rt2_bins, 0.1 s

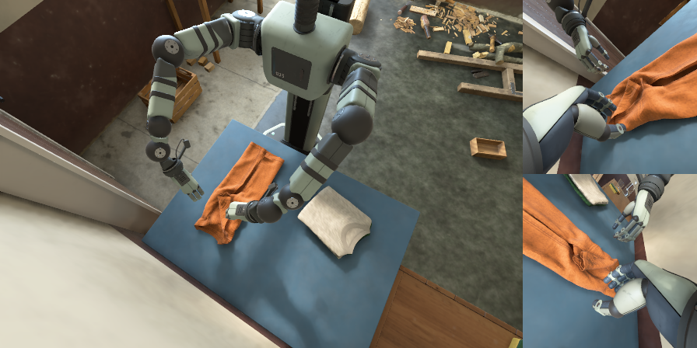R 616 -103 928, 1 0 -100, 31 95 0, 34, tips 13 16 105, 18 62 106, 3 62 105, -11 63 102. L 607 83 933, 1 -4 -100, -35 94 -4, 26, tips 12 -20 105, 18 -59 105, 3 -59 105, -10 -59 102. Base. Camera 714 271 1748, -30 -23 -93, -52 86 -5

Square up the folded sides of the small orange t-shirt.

0 128 128 128 128 128 128 150 128 128 128 128 128 128 128 128 128 128 128 128 126 124 127 127 128 132 158 128 130 128 128 126 128 128 126 128 128 126 128 128 128 128
